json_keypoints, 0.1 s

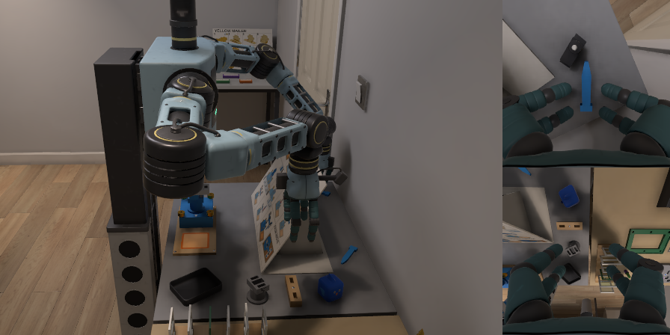R 302 -319 1041, 0 0 -100, 1 -100 0, 63, tips 19 -40 130, 19 39 131, -19 39 130, -19 -40 131. L 479 266 820, 0 0 -100, 57 82 0, 34, tips 18 25 109, 19 -25 110, -19 -25 109, -19 25 110. Base. Camera 133 -1142 1572, 7 90 -43, 100 -7 2
{"right": {"points": [302.2, -319.0, 1160.7, 301.9, -277.7, 1040.6, 303.1, -360.9, 1040.9], "thumb": [18.7, -40.1, 130.4], "index": [18.6, 39.4, 130.7], "middle": [-18.6, 39.3, 130.4], "ring": [-18.6, -40.5, 131.0]}, "left": {"points": [478.7, 265.6, 940.1, 494.0, 287.7, 820.2, 463.2, 243.8, 820.1], "thumb": [18.4, 24.9, 109.1], "index": [18.6, -25.0, 109.6], "middle": [-18.6, -24.8, 109.4], "ring": [-18.6, 25.1, 109.5]}, "base": [0.0, 0.0, 0.000]}

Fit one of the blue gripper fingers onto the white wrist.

{"right": {"points": [302.1, -318.9, 1160.8, 301.7, -277.4, 1040.7, 303.0, -361.0, 1040.9], "thumb": [18.7, -40.8, 130.4], "index": [18.6, 39.3, 130.6], "middle": [-18.6, 39.7, 130.4], "ring": [-18.6, -41.0, 131.0]}, "left": {"points": [478.7, 265.3, 931.6, 492.3, 285.2, 811.6, 464.7, 245.8, 811.6], "thumb": [18.4, 19.9, 109.1], "index": [18.6, -21.0, 109.6], "middle": [-18.6, -19.8, 109.4], "ring": [-18.6, 20.1, 109.5]}, "base": [-0.1, 0.0, 0.000]}
